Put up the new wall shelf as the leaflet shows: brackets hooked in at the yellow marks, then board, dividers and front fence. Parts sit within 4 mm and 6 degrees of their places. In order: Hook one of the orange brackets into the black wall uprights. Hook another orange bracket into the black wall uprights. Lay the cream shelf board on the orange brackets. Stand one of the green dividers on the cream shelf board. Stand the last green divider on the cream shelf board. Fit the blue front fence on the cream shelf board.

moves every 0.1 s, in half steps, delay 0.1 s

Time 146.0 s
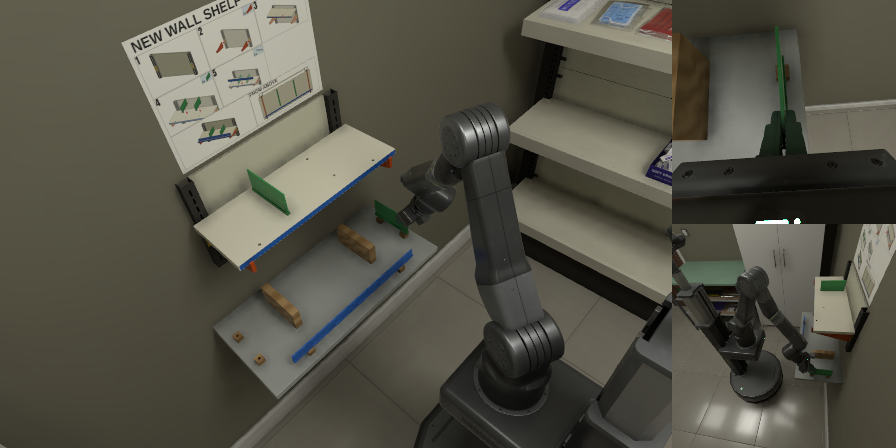C545 R519760507459580544573500568003e548633433

R508454490
R511452487
R510462489
R504476493
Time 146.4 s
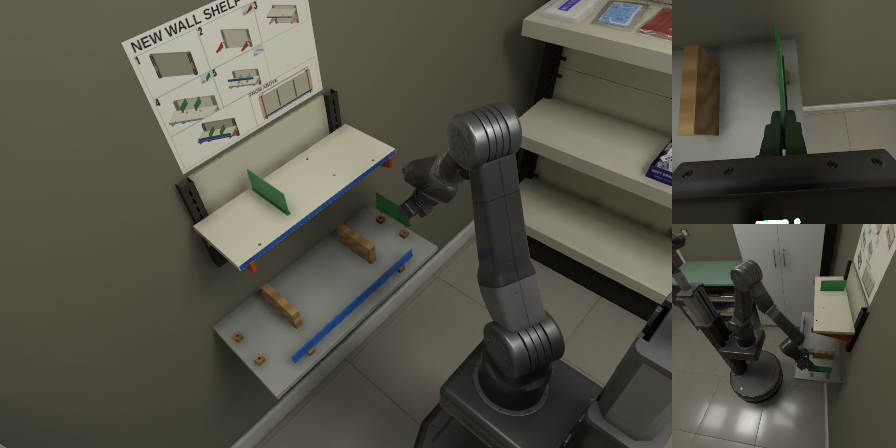C545 R520751506459580544573500568003e551628426

R501490496
R501496498
hold
hold
R503484497
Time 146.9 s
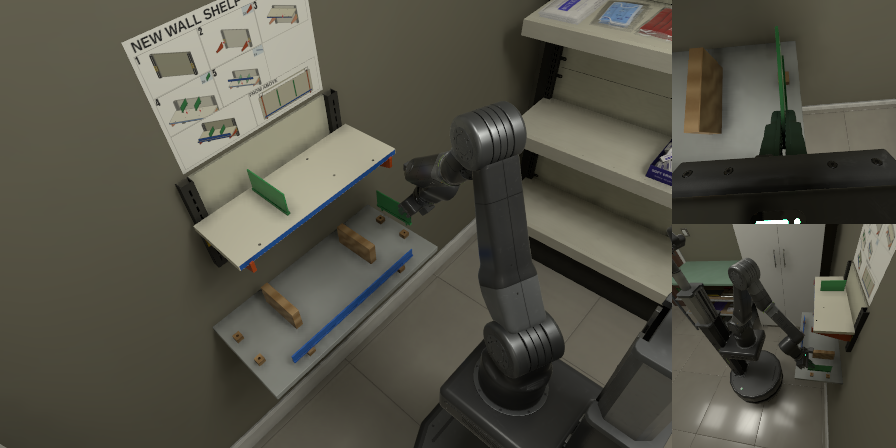C545 R521749505459580544573500568003e551627423

R506468494499502502500
R511444491497504503500
R514424490495504503500
R515404488496504501500
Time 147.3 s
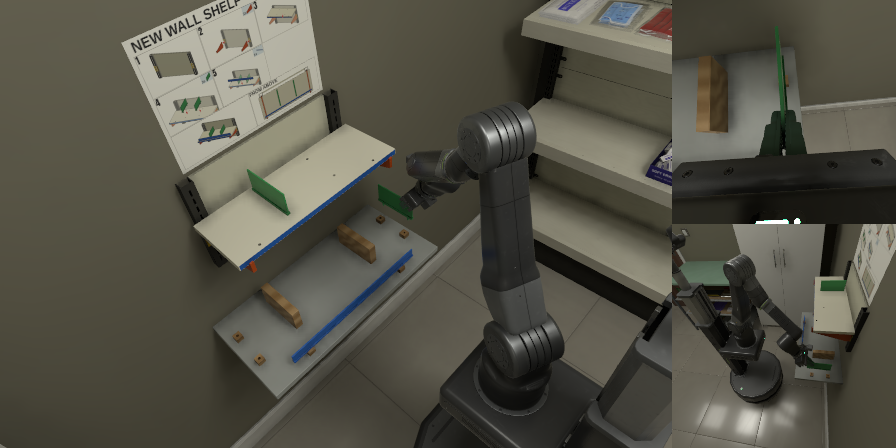C545 R523738504459580543575502567003e555623415

R511394487496504501500
R507390485
R504392487499500502500
R501392485
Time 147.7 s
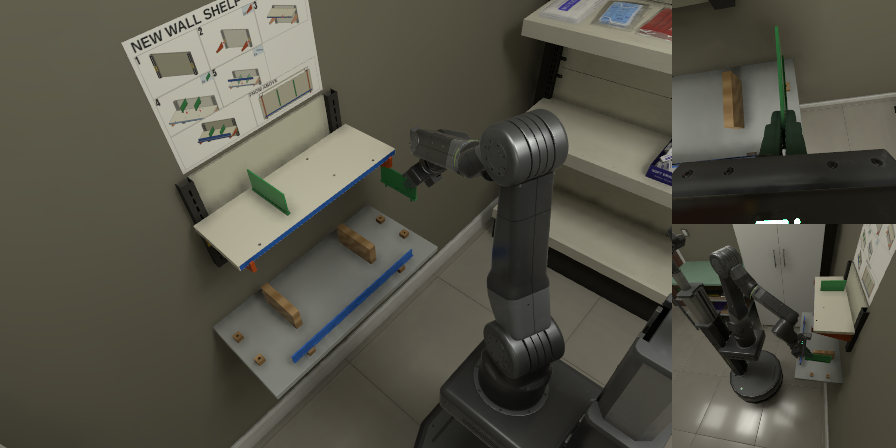C545 R525715501459581542576504565003e560617398

R500392487
R498390487
R498390487500498500500
R498390487
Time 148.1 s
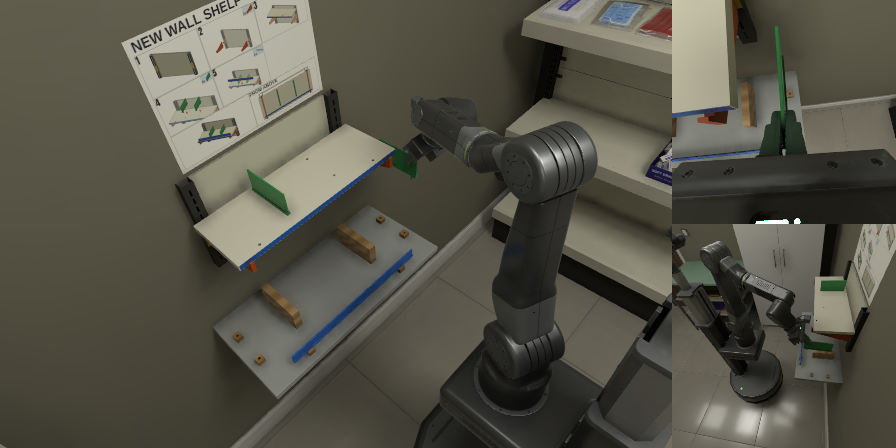C545 R525694499459581542576504565003e564616389

R498392487501498503500
R498392487
R494392485502498501500
R479402480
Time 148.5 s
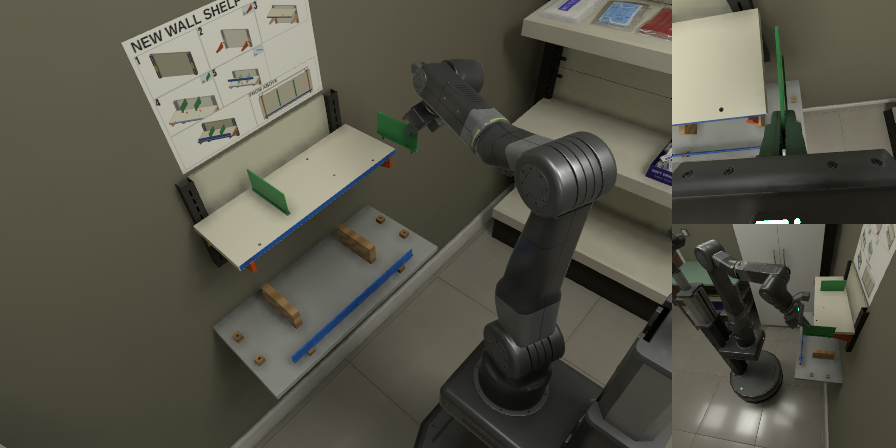C545 R524670496458580542575505566003e567615381

R458416475502498501500
R430454470502498501500
R408492465503498499500
R400514464504498499500
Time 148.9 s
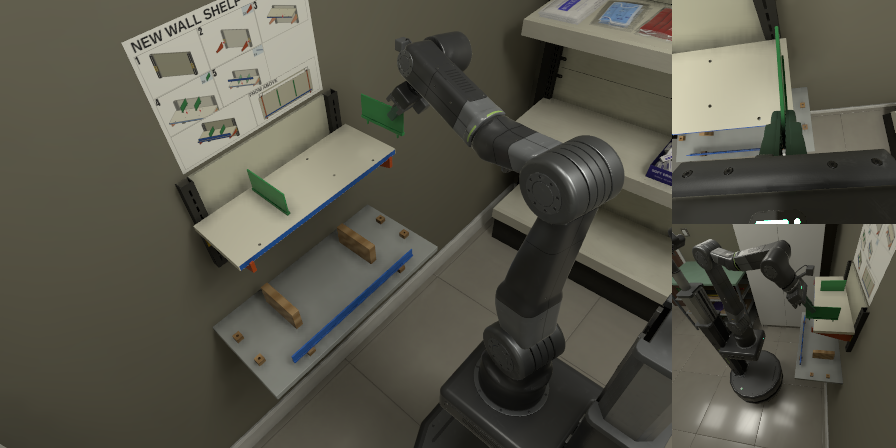C545 R513656490458580543574503567003e568615378

R398520463
R400524464502498501500
R402524467503498499500
R407524469
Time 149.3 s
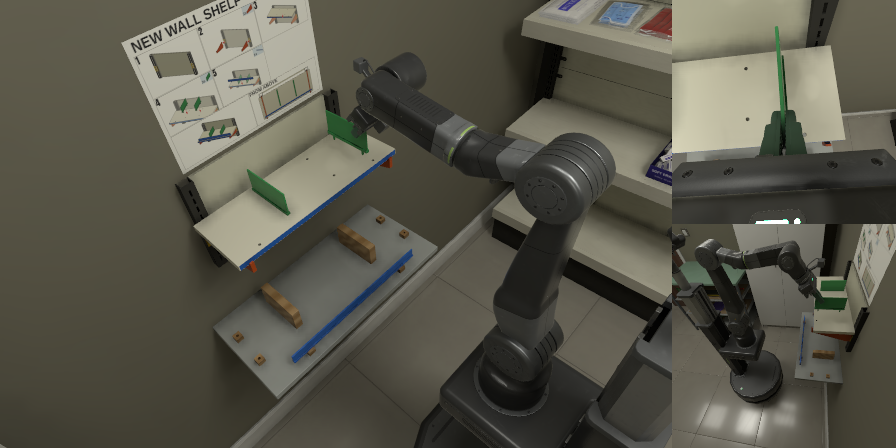C545 R491661483458580544574501568003e566615379

R419518470502498501500
R444512479
R467508487
R485504495502500501500
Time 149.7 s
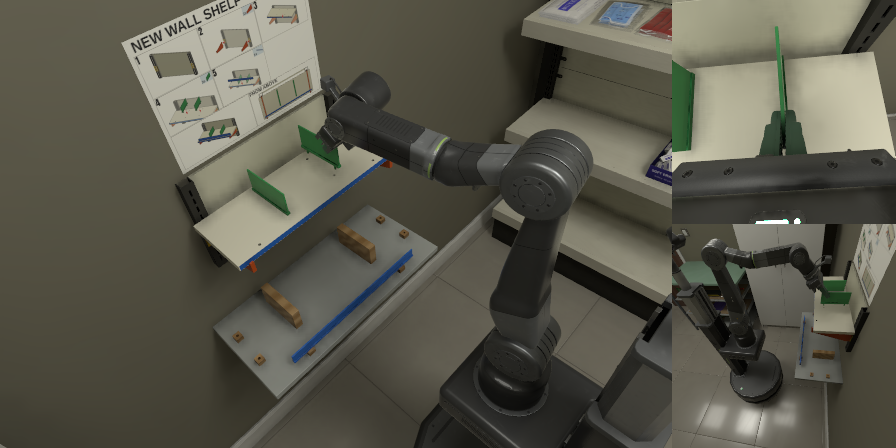C545 R475665477458579544573500568003e561615382

R496500499
hold
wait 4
R502500501
hold
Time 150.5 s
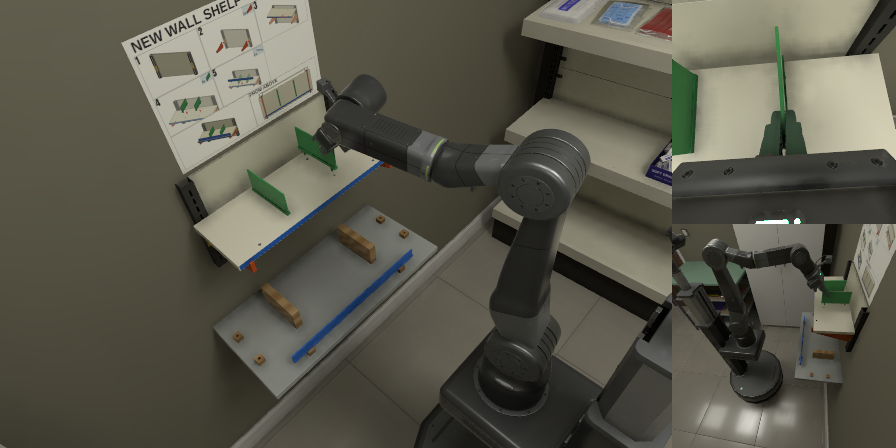C545 R474665477458579545573500568003e560615382

hold
hold
R503502499
R503506499
R504508499
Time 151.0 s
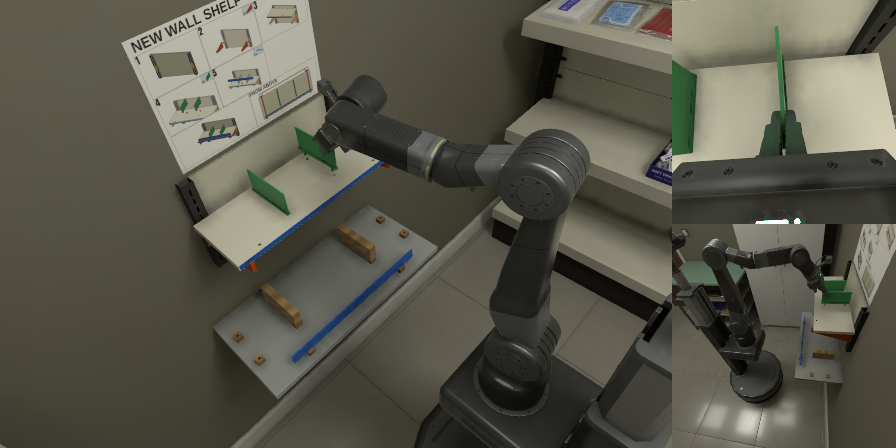C545 R474666477458579545573500568003e560615382

R504510499
R503510499
R502510501
R502510501
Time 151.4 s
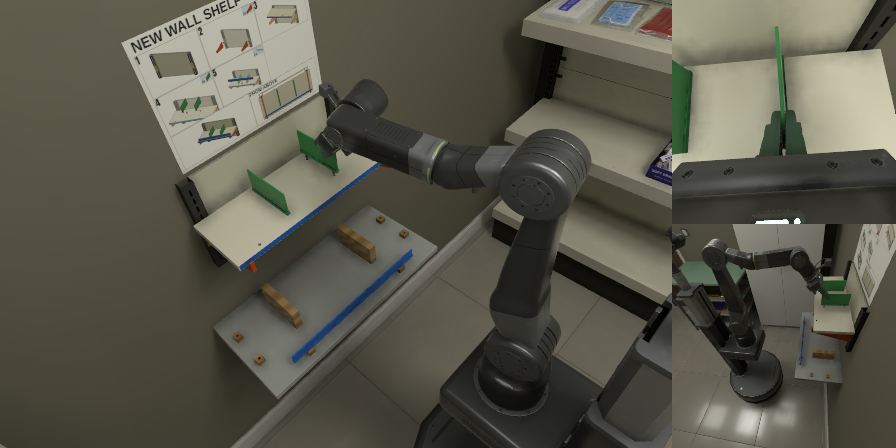C545 R475668477458579545573500568003e561615382

R503510499
R501510498
R501510498
R500510500
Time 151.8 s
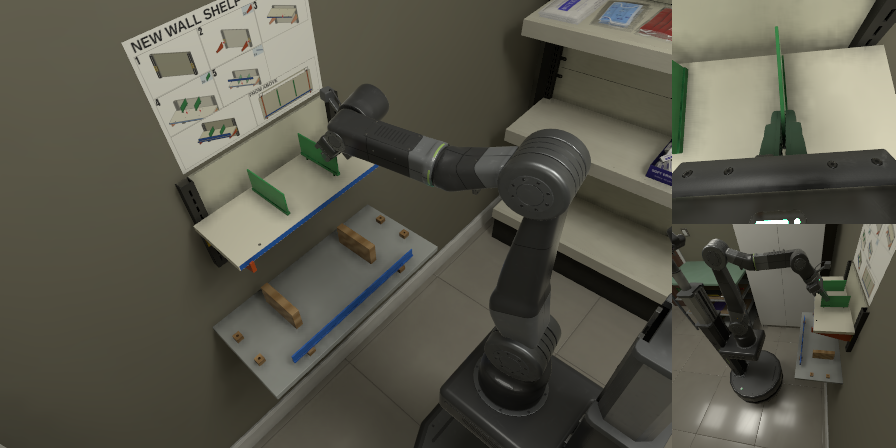C545 R475671477458579545573500568003e560615382

R500510500
R503510499
hold
R501504498498500499500
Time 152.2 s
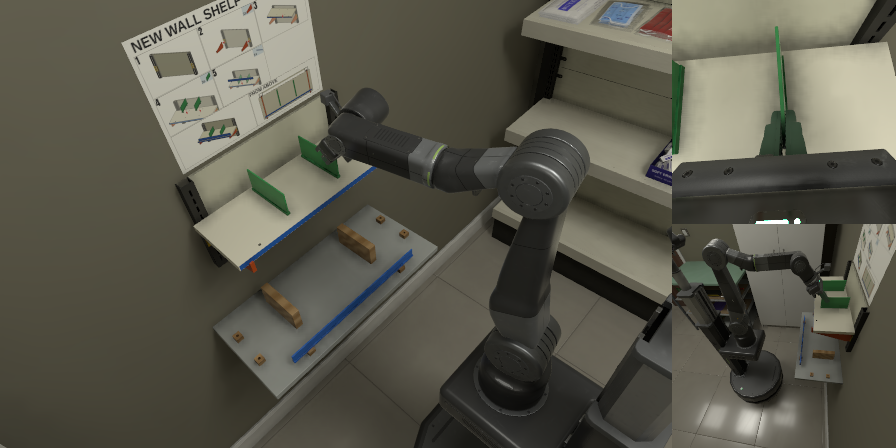C545 R475672477458579545573500568003e560615383

R500504500
hold
R500500500500500500500
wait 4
R501500498500500500516
hold
hold
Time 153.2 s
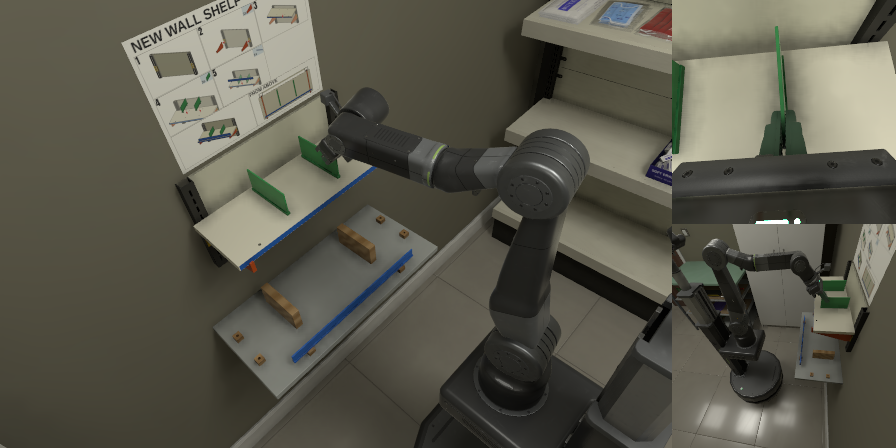C545 R475672477458579545573500568003e560615383

hold
hold
hold
R502498501
hold
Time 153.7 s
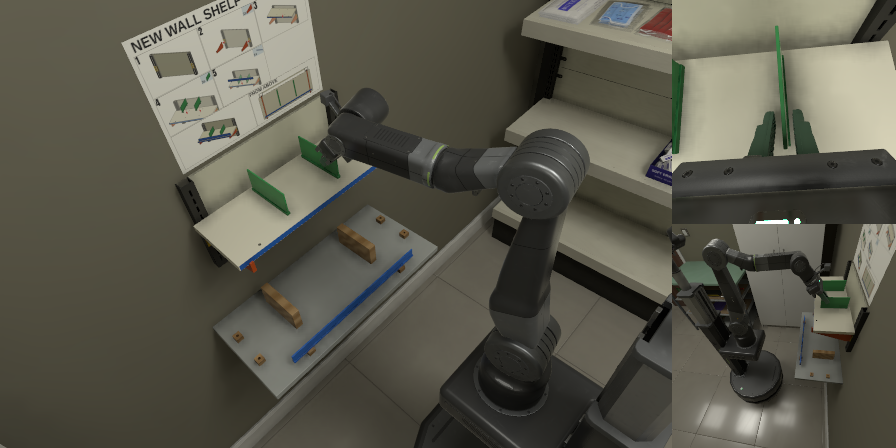C545 R475672477458579545573500568019e560615383

hold
hold
R506492494
R513482486
R524464472500494500500
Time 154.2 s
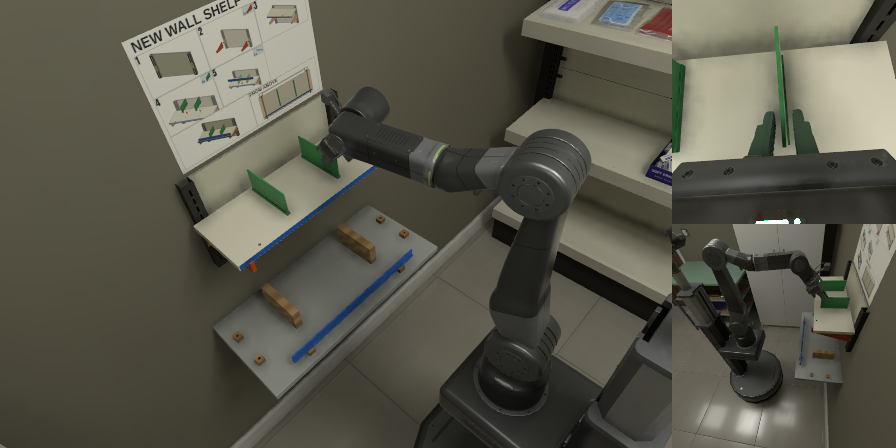C545 R476671476458579545573500568019e562615381

R532454460501488498540
R533468458506478496500
R526494460506468494500
R521510463506464494500
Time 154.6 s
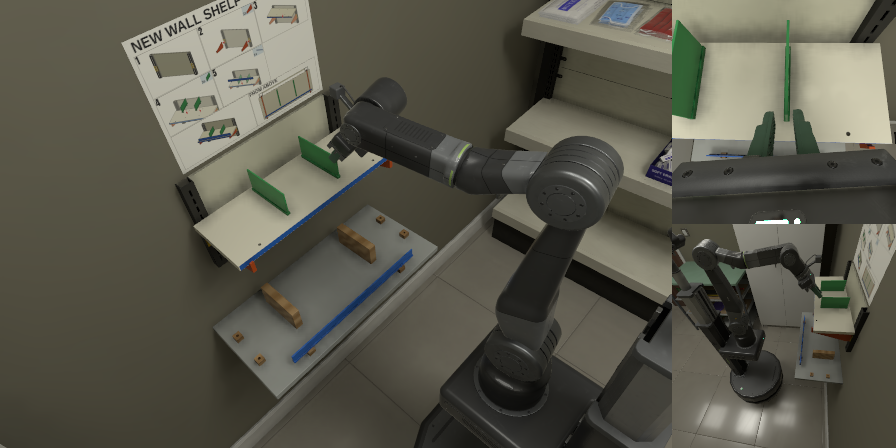C545 R482664469455579542564496577031e569615376

R517518462504464493500
R514532458502464494500
R511548455500464494500
R508562452496464494500
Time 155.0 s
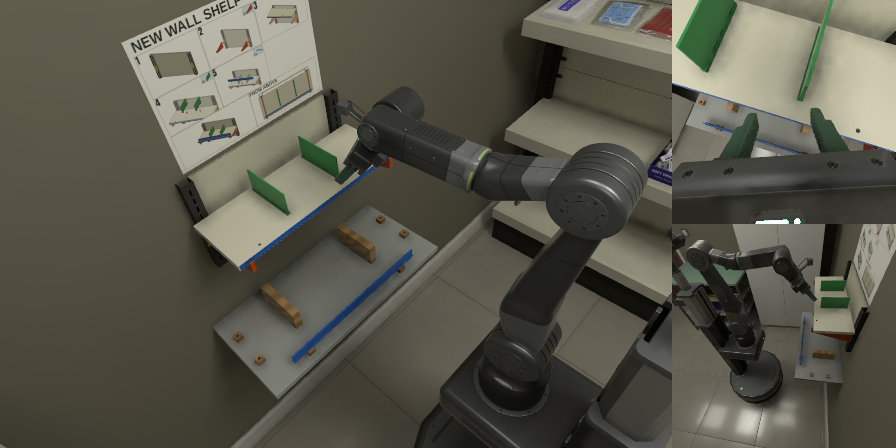C545 R486672459448580529537491592059e575615371

R503572448492464493500
R499584447490464492500
R498592444487464494500
R498596444485466493500
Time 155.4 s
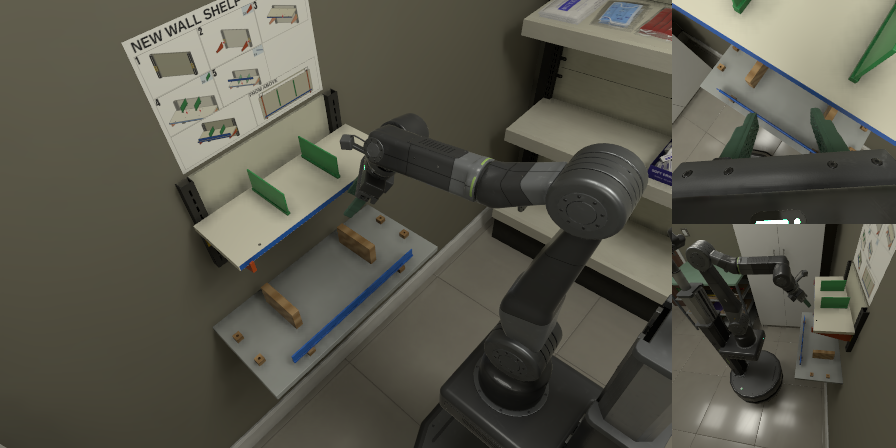C545 R486690447447584508510497599059e573615372

R497596446485468493500
R498598449487466494500
R498600455489464494500
R500600464493464496500
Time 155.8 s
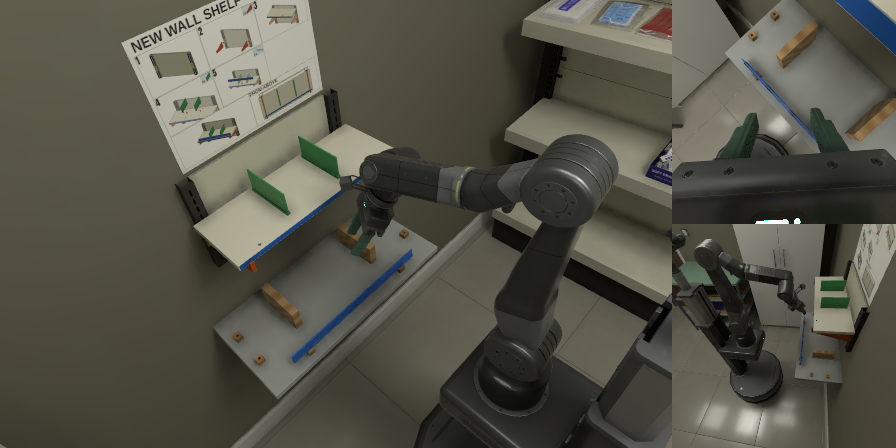C545 R485709437451586490488505599059e567615377

R501600473497464495500
R501596484499462496500
R503592492503462499500
R503588503506464502500
